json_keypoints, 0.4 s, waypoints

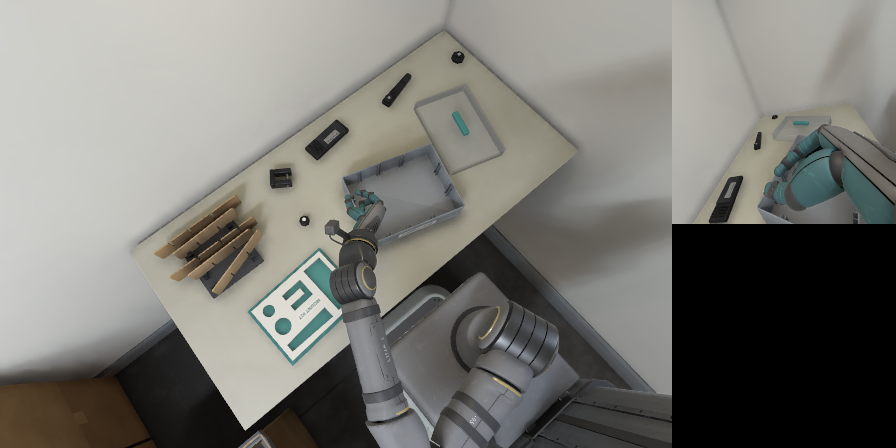R 450 39 215, 85 -11 -52, -17 -98 -8, 3, tips 13 28 104, 13 50 105, 5 37 62. Base. Camera 218 245 992, 26 -17 -95, -62 -78 -3
{"arm": {"points": [348.0, 51.3, 276.8, 451.8, 49.9, 215.4, 447.9, 27.4, 213.6], "thumb": [12.9, 28.0, 104.4], "index": [13.1, 50.3, 105.0], "middle": [5.2, 36.6, 62.5]}, "base": [0.0, 0.0, 0.000]}

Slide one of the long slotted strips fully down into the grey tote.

{"arm": {"points": [439.2, 104.8, 256.8, 519.4, 151.5, 179.7, 527.8, 128.9, 178.5], "thumb": [13.0, 27.0, 104.7], "index": [12.9, 51.4, 105.2], "middle": [5.1, 36.6, 62.8]}, "base": [-0.1, 0.1, 0.000]}
